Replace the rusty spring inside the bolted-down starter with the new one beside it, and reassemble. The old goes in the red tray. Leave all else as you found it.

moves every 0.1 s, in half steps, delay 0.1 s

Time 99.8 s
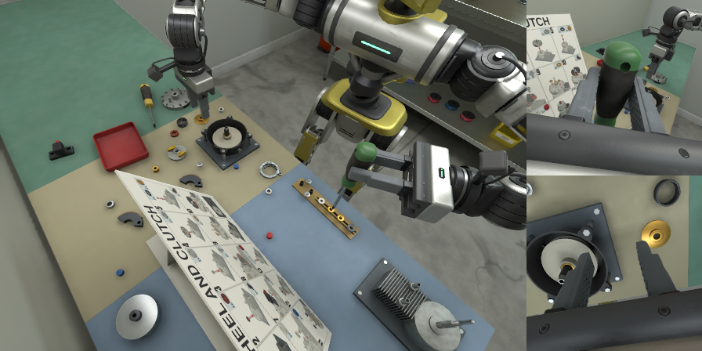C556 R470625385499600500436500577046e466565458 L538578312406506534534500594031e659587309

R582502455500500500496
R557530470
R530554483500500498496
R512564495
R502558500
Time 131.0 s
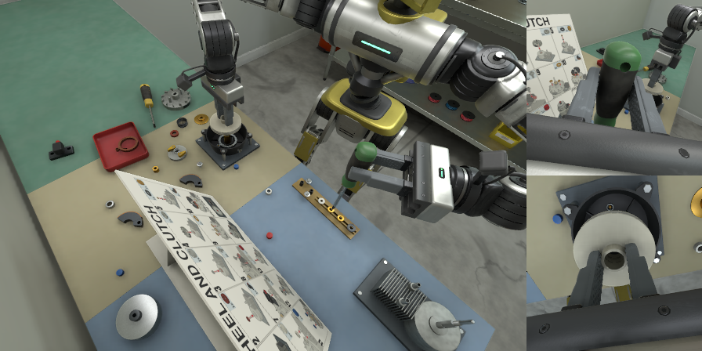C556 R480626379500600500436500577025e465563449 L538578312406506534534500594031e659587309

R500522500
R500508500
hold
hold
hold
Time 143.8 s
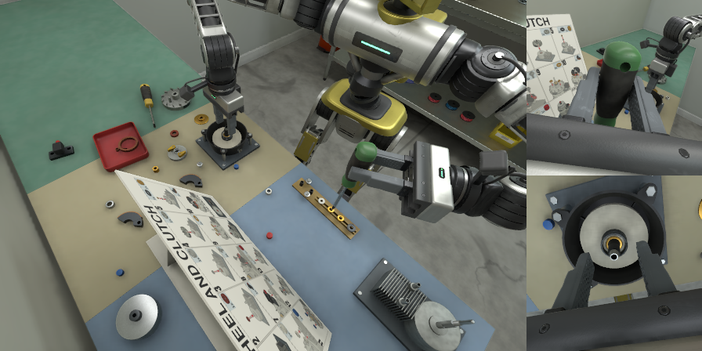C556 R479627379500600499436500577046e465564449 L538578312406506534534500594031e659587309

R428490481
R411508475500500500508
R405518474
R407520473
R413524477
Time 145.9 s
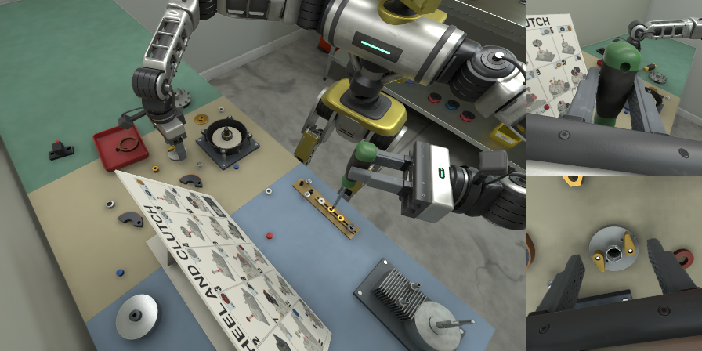C556 R445647369501600500436500577067e464574436 L538578312406506534534500594031e659587309

R500508500
hold
hold
R500500500500500500496
hold
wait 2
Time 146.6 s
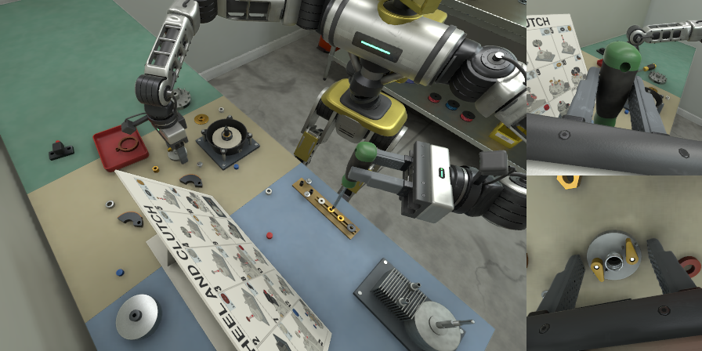C556 R445648369500600500436500577067e464574436 L538578312406506534534500594031e659587309

hold
R500498500500500500496
hold
R500500500498500500496
hold
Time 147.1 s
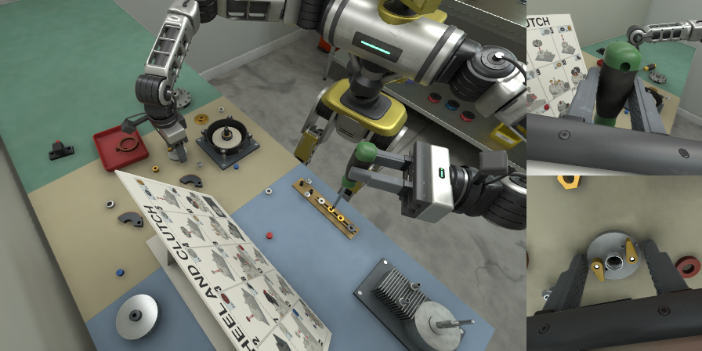C556 R445648369500600500436501577055e464574436 L538578312406506534534500594031e659587309

R500500500500500500496
hold
R500500500500500500496
hold
R500500500500500500496
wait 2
R500490500
R500478500
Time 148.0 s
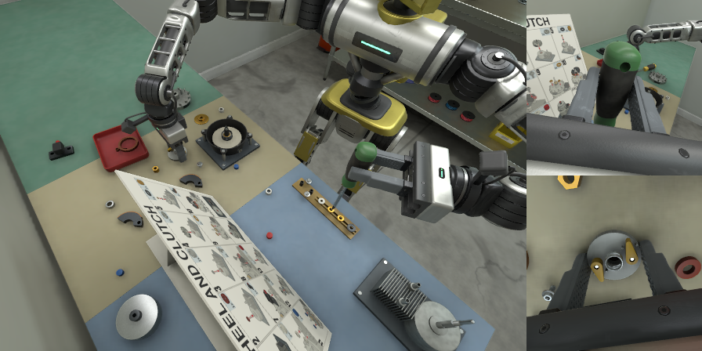C556 R445648369500600500436501577053e464574437 L538578312406506534534500594031e659587309

R500454500e503472506
R502432502e503464508
R512422503
R525426507
R552444515
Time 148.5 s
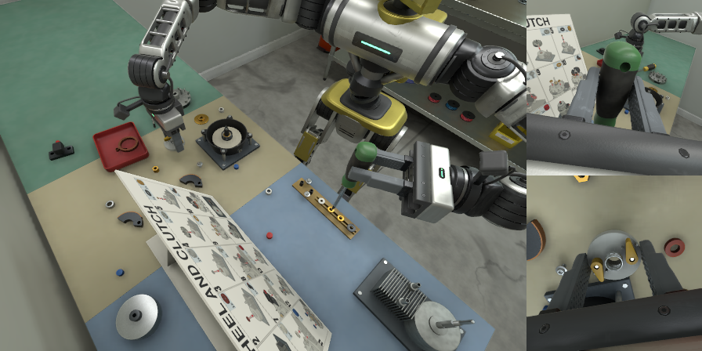C556 R446633370500600499436501577053e464566440 L538578312406506534534500594031e659587309

R581462522
R597476528
R602482530
R597490528
R589500523
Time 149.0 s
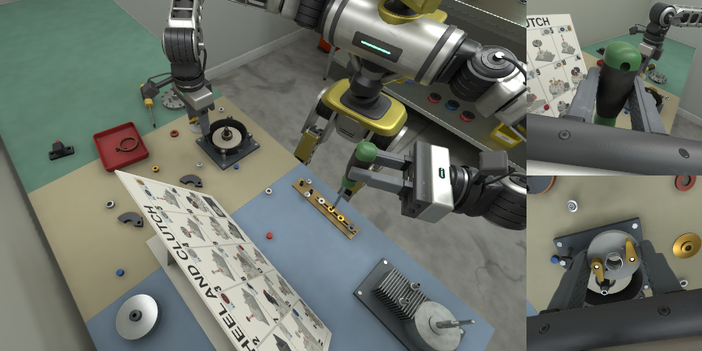C556 R469624376500600499436501577053e465563449 L538578312406506534534500594031e659587309

R562516516
R535528508
R515528505e500502498
R504520502
hold
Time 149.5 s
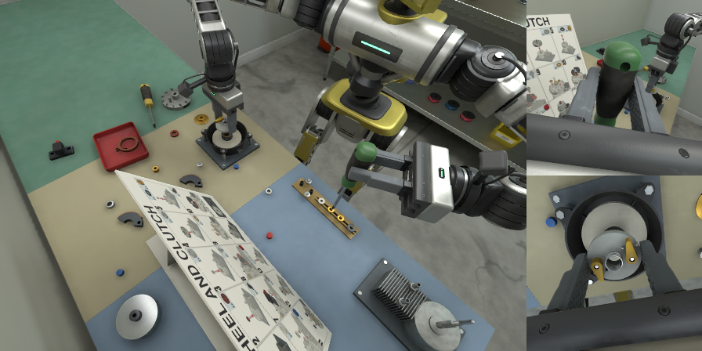C556 R480629379500600500436501577053e465564449 L538578312406506534534500594031e659587309

R500502500
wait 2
R500502500
R500508500
R500510502500492500500
R500508500500476500500
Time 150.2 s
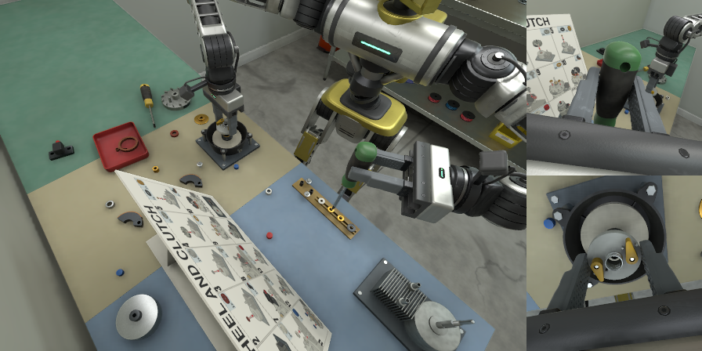C556 R480631379500600499436501577053e465564449 L538578312406506534534500594031e659587309

R500504500500466500500
R500504500500462500500
R500504500500462500500
R500504500500462500500
R500504500500480500500
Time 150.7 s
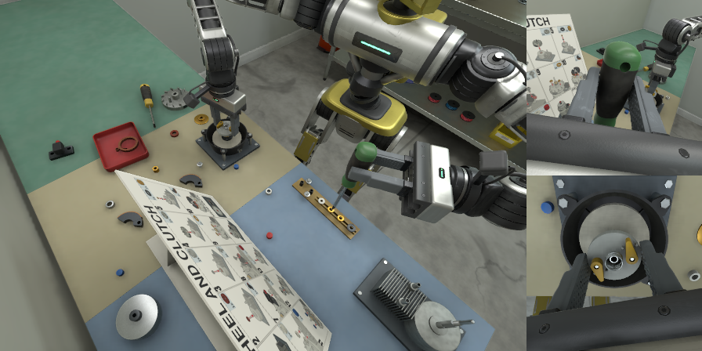C556 R481632379501600500413501550053e465566449 L538578312406506534534500594031e659587309

R500506500500510500500
R500508500500530500500
R500508500500538500500
R500508500500538500500e500496500
R500508500500538500500e500496500
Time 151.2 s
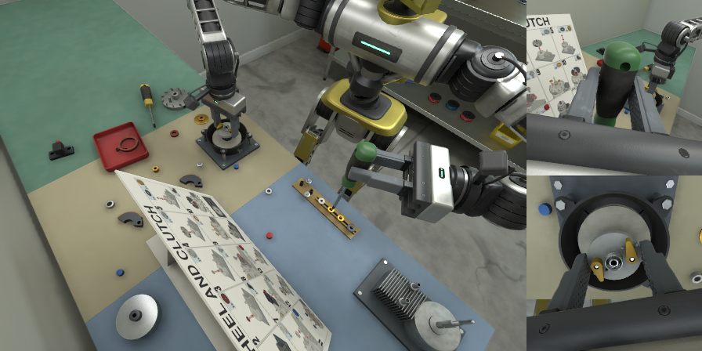C556 R480634379501600500424501565053e464566449 L538578312406506534534500594031e659587309

R500508500500530500500e500498498
R500510500
R500508500
hold
hold
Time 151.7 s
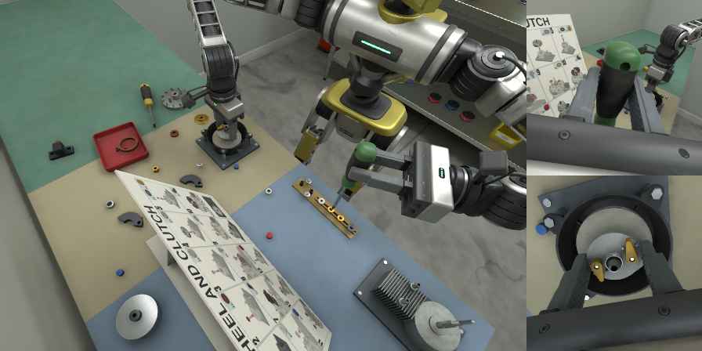C556 R480636379501600499436501577053e464566448 L538578312406506534534500594031e659587309

R500502500500500500514
hold
hold
hold
R500492500
R500480500
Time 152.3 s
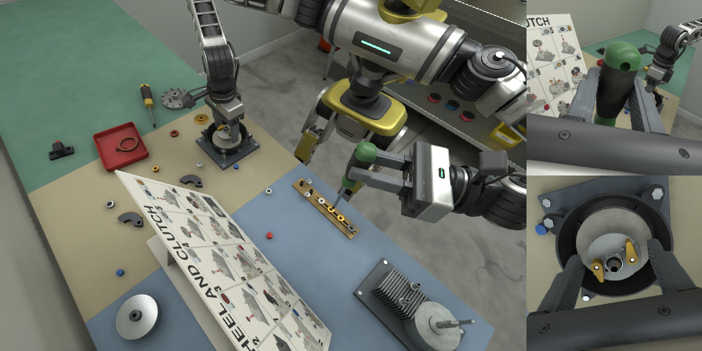C556 R481636379501600500436501577067e464566448 L538578312406506534534500594031e659587309

R498462504
R493444509
R480446522
R460468544
R444494564502500500496
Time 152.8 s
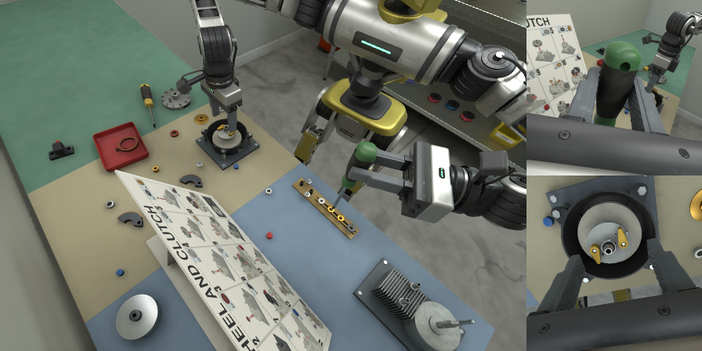C556 R478625383500600499436501577067e465564456 L538578312406505534534500594031e659587309

R432512577
R430522578500500502496
R435530573
R450540557502500502496
R467554536
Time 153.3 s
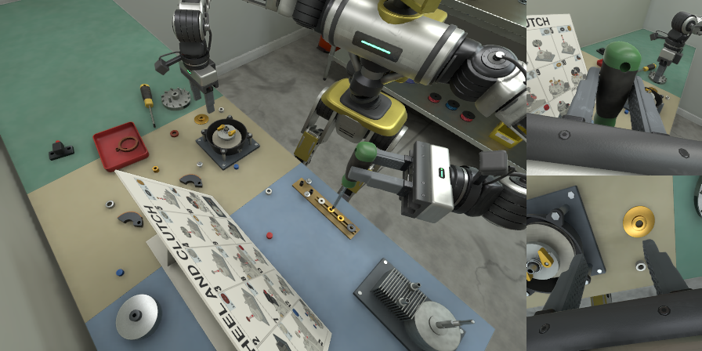C556 R459631403500600500436500577055e469573474 L538578312406506534534500594031e659587309

R484554516500500500496
R495540507
R500524502500500500496
hold
R500502498500500502496
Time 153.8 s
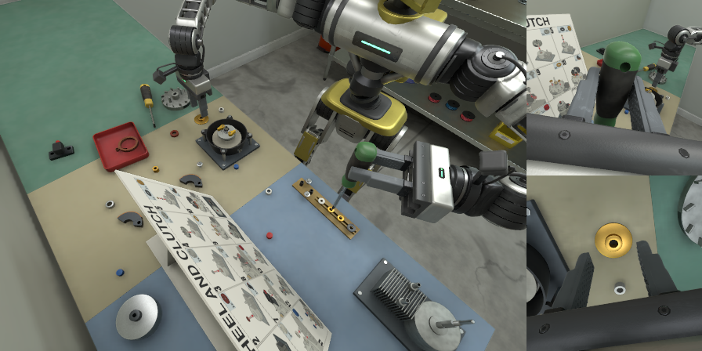C556 R457640405500600500436500577047e470575476 L538578312406506534534500594031e659587309

hold
R500498500500500500496
hold
R500504500500500500497
R500514500e500494496
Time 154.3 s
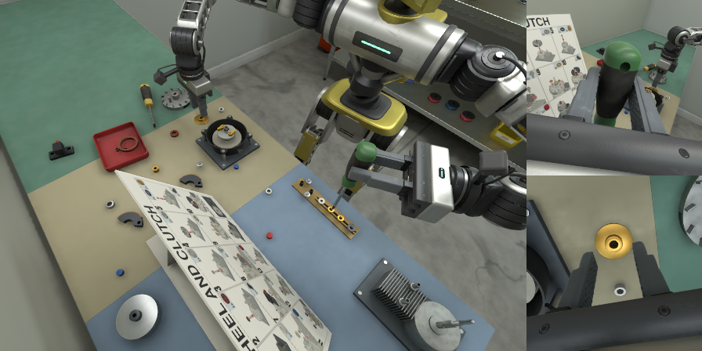C556 R457640405500600500436500577036e470575475 L538578312406506534534500594031e659587309

R500526500
R500532500
R502530500
R500520500
R500510500
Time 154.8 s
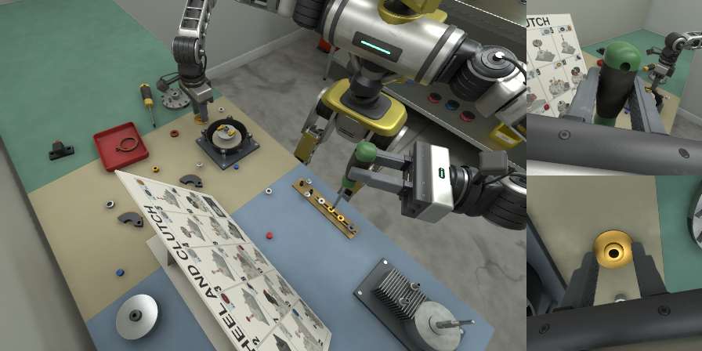C556 R457647405500600500436500577036e469575474 L538578312406506534534500594031e659587309

hold
hold
R500498500500502500496
hold
R500500500498500500496
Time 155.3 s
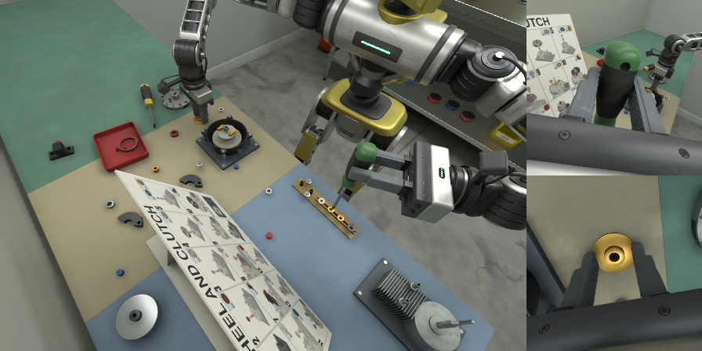C556 R457647405500600500437499577032e469575474 L538578312406506534534500594031e659587309

R500500500500500500496
R500500500500500500496
R500500500500500500496
R500500500500500500496
R500500500500500500496
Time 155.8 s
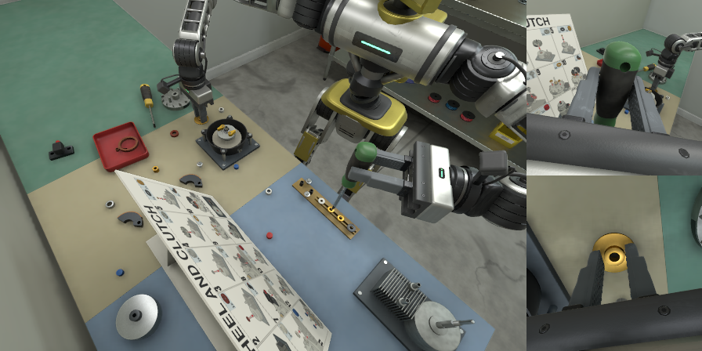C556 R457647405500600500437500577022e469575474 L538578312406506534534500594031e659587309

R500500500500500500496
hold
R500500500500500500496
hold
R500500500500500500505
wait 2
R500492500
R500480500
R500458500
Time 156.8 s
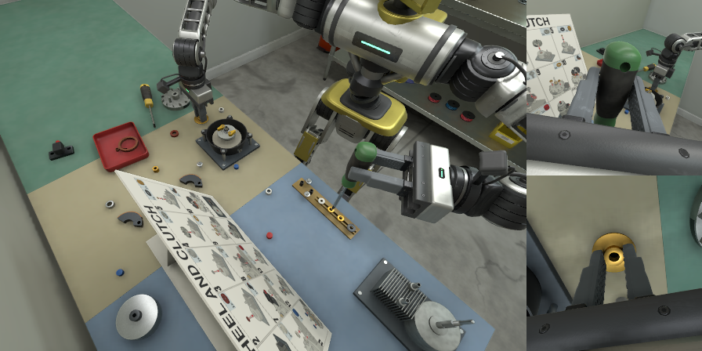C556 R457646405500600500437500577020e469575475 L538578312406506534534500594031e659587309

R502438500
R506426495
R512426485
R531440465
R547458447e485470453
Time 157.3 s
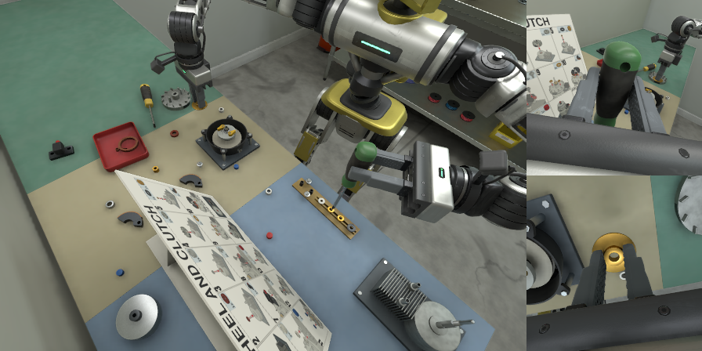C556 R461628402500600500437500577020e469571473 L538578312406506534534500594031e659587309

R559474434e483462437
R565480425
R565486427
R559494434
R545506451
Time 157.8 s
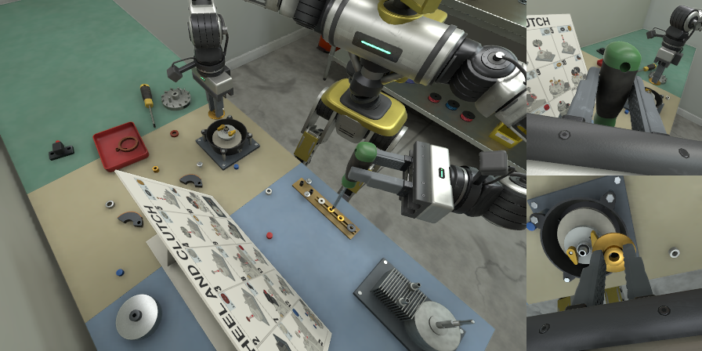C556 R477623383499600500437499577020e465563454 L538578312406506534534500594031e659587309

R527518469
R511518487
R504514496
R500506500
hold
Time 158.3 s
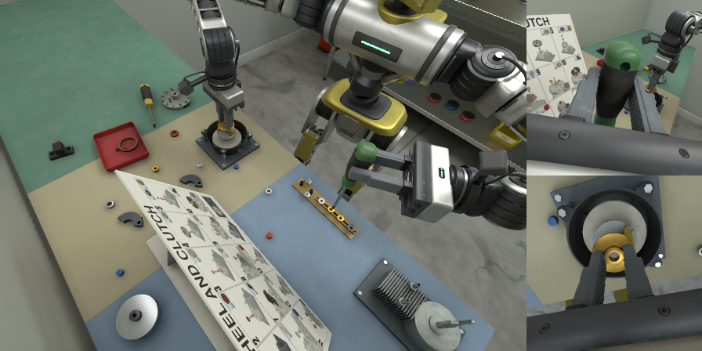C556 R481627379500600500437500577020e465563449 L538578312406506534534500594031e659587309

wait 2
R500500500
R500502500
R500506502
R500508502
R498506500500496500500
